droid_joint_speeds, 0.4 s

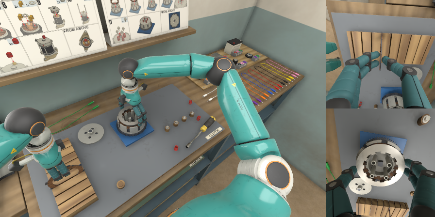R joints 140 53 -102 82 -65 81 40, 578 -104 112, 1 0 -100, -97 -23 -1, 105, tips 0 -62 145, 12 60 147, -12 60 147. L joints 128 77 -81 109 -72 92 61, 485 205 127, -1 1 -100, 100 1 -1, 5, tips 0 11 146, 12 -10 147, -12 -11 147. Torso joints 345. Base. Camera 130 133 692, 50 -47 -73, -60 -79 9

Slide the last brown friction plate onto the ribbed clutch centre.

[0.00, 0.00, 0.00, 0.00, 0.00, 0.00, 0.00, 0.00, 0.000, -0.022, 0.000, 0.000, 0.024, 0.001, 0.000, 0.026, 0.001, 0.00, 0.00, 0.00, 0.00, 0.00, 0.00, 0.00, 1.00, 0.000, -0.011, -0.004, 0.000, 0.008, -0.004, 0.000, 0.007, -0.003, 0.000, 0.000, 0.000, 0.000]
